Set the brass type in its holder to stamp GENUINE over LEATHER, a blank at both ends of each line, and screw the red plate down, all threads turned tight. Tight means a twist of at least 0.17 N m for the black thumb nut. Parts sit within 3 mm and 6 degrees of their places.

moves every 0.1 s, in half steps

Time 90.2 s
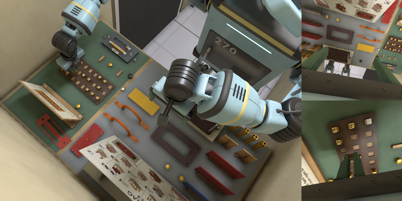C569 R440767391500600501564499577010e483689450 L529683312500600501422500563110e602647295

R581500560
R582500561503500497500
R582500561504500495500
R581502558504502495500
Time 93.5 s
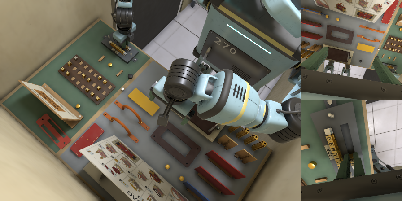C569 R494773429500600500564500576014e502667487 L530683312500600500422500563110e602648295

hold
hold
R500496500
R501482498
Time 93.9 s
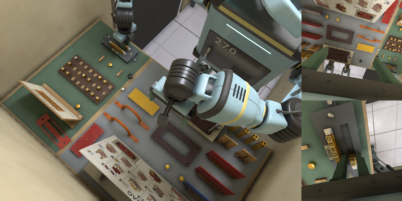C569 R494773430500600500564500576022e502667487 L529683312500600500422500563110e602648295

R496470493
R482474468
R466484436
R455494417
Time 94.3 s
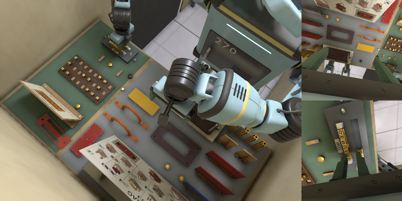C569 R490768422500600500564500576022e500669484 L530683312500600500422500563110e602647295

R450498407
R449498402
R451498403
R450498405
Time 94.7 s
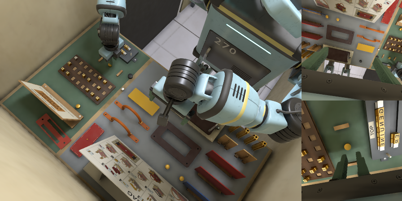C569 R478768401500600501565499576022e490681470 L529683312500600500422500563110e602647295

R448500404e467538420
R448500404e471532413
R452500407e477528414
R461504424
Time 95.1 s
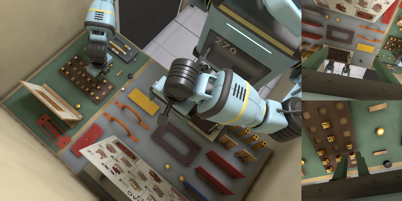C569 R467768380500600501565500576022e484689451 L529683312500600500422500563110e602647295

R471508448
R484516470
R493524488
R498518499
